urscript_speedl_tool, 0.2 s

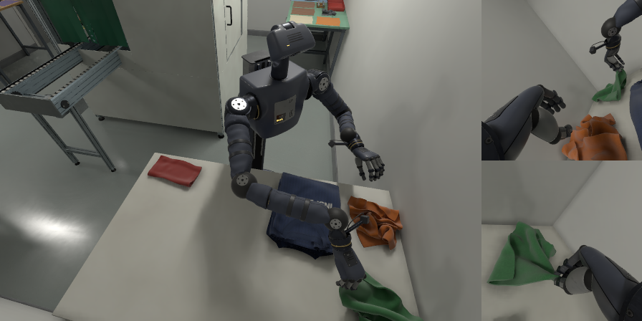R 345 824 205, 6 98 -16, 33 -17 -93, 0, tips 15 38 125, 22 52 126, 2 51 125, -12 47 121, -28 49 109. L 533 786 589, 17 64 -75, -14 77 63, 36, tips 15 -21 124, 21 -72 125, 4 -72 125, -12 -72 121, -28 -75 109. Base. Camera 1767, -1 75 66, 100 1 0

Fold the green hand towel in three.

speedl(in_tool([-0.046, 0.054, -0.131, -0.28, -0.01, 0.01]), a=5) # right
rq_move(255) # right
set_thumb([0.000, 0.000, 0.000]) # right
set_index([0.000, 0.000, 0.000]) # right
set_middle([0.000, 0.000, 0.000]) # right
set_ring([0.000, 0.000, 0.000]) # right
set_little([0.000, 0.000, 0.000]) # right
speedl(in_tool([0.000, 0.000, 0.000, 0.00, 0.00, 0.00]), a=5) # left
rq_move(160) # left
set_thumb([0.000, 0.000, 0.000]) # left
set_index([0.000, 0.000, 0.000]) # left
set_middle([0.000, 0.000, 0.000]) # left
set_ring([0.000, 0.000, 0.000]) # left
set_little([0.000, 0.000, 0.000]) # left
set_base([0.000, 0.000, 0.00])
